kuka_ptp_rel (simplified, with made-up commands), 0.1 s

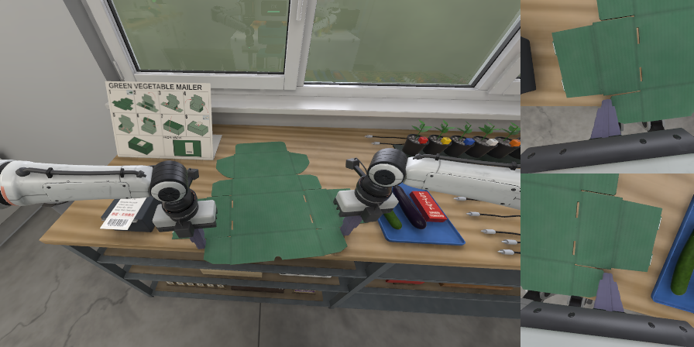R joints 82 54 -101 107 79 -75 50, 430 -254 19, 1 0 -100, 10 -100 0, 0. L joints 85 43 -106 114 79 -73 79, 390 167 18, 0 0 -100, 10 -100 0, 0. Torso joints 326. Base. Head 0 45. Camera 151 0 537, 71 0 -71, 0 -100 0

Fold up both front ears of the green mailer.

R: PTP_REL {A1 -0.28, A2 0.36, A3 0.01, A4 2.14, A5 -0.86, A6 -0.20, A7 3.29}
L: PTP_REL {A1 0.09, A2 0.68, A3 -0.17, A4 0.15, A5 -0.25, A6 0.08, A7 -1.96}
L: GRIP(0.1)
